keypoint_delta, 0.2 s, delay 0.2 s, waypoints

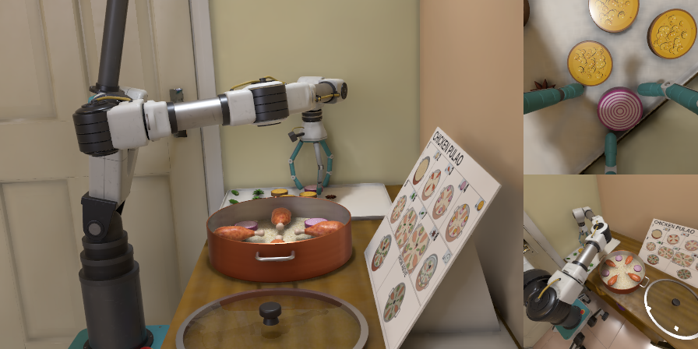R 124 528 1830, -1 100 3, -19 -3 98, 74, tips 0 -43 199, 37 22 200, -37 22 199. Base. Camera 549, -2 25 97, 100 7 0

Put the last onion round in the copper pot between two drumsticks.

R501504500498499506500500494t500505500i496497500m504498500 B500501500
